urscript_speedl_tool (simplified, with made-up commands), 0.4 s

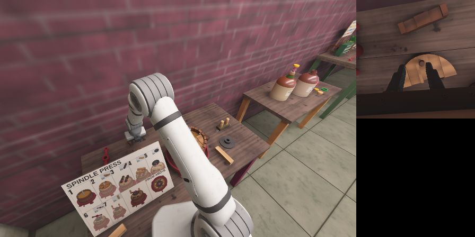R -267 707 532, -19 97 18, 87 8 49, 38. Base. Camera 833, 0 69 73, 100 0 0

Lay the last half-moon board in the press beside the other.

speedl(in_tool([-0.049, 0.024, 0.090, -0.05, 0.01, -0.48]), a=5)
rq_move(167)
set_base([0.000, 0.000, 0.000])
